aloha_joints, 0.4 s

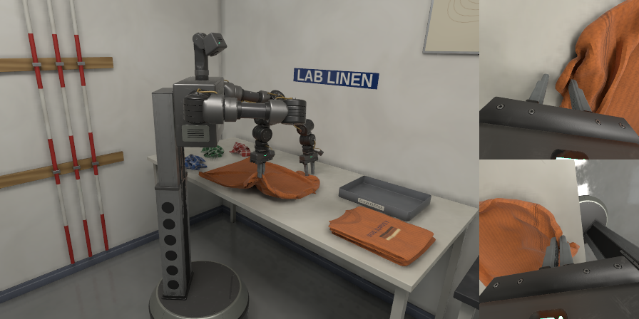R joints 89 -3 -107 122 -76 -10 78, 329 -22 147, 0 0 -100, -71 -71 0, 5. L joints 81 29 -126 60 -42 11 -104, 630 351 20, 13 -8 -99, -80 -60 -5, 40. Torso joints 824. Base. Camera 295 -1522 736, -4 95 -32, 100 5 1
[1.418, 0.505, -2.207, 1.040, -0.727, 0.196, -1.808, 0.36, 1.550, -0.047, -1.872, 2.123, -1.327, -0.171, 1.369, 0.05, 0.824, 0.000, 0.000, 0.000]

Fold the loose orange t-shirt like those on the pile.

[1.412, 0.506, -2.205, 1.047, -0.724, 0.190, -1.805, 0.18, 1.551, -0.047, -1.871, 2.121, -1.327, -0.168, 1.366, 0.06, 0.824, 0.000, 0.000, -0.001]
